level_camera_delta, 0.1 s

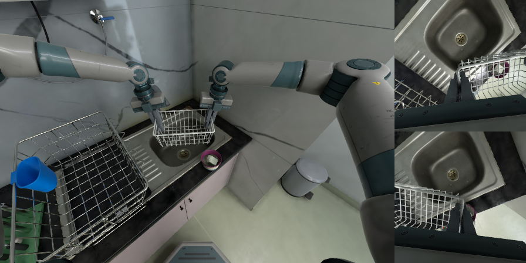R 52 475 496, -16 99 -1, 98 16 8, 5. L -173 472 474, 16 98 -6, 98 -16 8, 5. Base. Head 0 46. Camera 1530, 0 72 69, 100 0 0

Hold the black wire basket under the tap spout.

R498499500500500502495 L501500500500500499495 B500500500 E499500
